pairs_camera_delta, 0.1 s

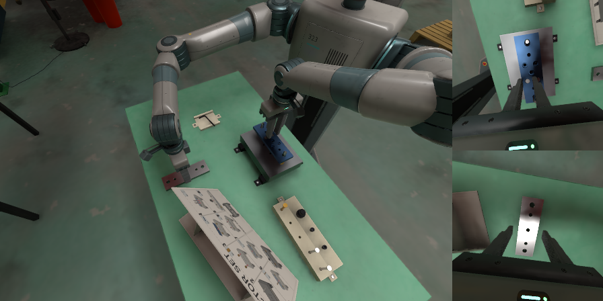R -164 78 773, 1 54 84, -46 -75 48, 78. L 177 -68 760, 1 53 85, -89 39 -23, 26. Base. Camera 741, -1 -54 -84

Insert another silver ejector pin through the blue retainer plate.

R: position x=+0 y=+0 z=+0 rotation rx=+0.0 ry=+0.0 rz=+0.0 | L: position x=+3 y=+1 z=-32 rotation rx=+0.0 ry=-0.1 rz=+0.0 | base forward=+0 left=+0 turn_left=+0.0
